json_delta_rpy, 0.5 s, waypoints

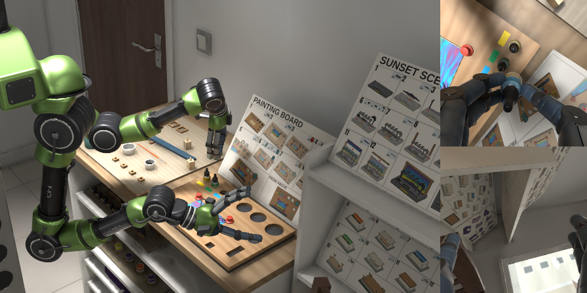R 397 -550 1040, 68 -70 24, -17 17 97, 126, tips 0 -75 146, 12 74 147, -12 74 147. L 610 -160 968, -5 -2 -100, 89 45 -5, 16, tips 0 16 145, 12 -17 147, -12 -16 146. Base. Camera -435 -1418 1952, 55 66 -51, 77 -64 1

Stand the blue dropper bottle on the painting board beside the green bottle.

{"right": {"position": {"x": 0.0, "y": 0.3, "z": 0.1}, "thumb": {"thumb_x": 0.0, "thumb_y": 0.1, "thumb_z": 0.0}, "index": {"index_x": 0.0, "index_y": -0.1, "index_z": 0.0}, "middle": {"middle_x": 0.0, "middle_y": -0.1, "middle_z": 0.0}}, "left": {"position": {"x": -21.1, "y": -61.2, "z": -82.7}, "rotation": {"roll": 0.0, "pitch": 0.1, "yaw": 2.5}, "grip": 0.01, "thumb": {"thumb_x": 0.0, "thumb_y": -10.9, "thumb_z": -4.3}, "index": {"index_x": 0.0, "index_y": 9.3, "index_z": -3.0}, "middle": {"middle_x": 0.0, "middle_y": 7.1, "middle_z": -2.7}}, "base": {"forward": -0.1, "left": 0.1, "turn_left": 0.0}}
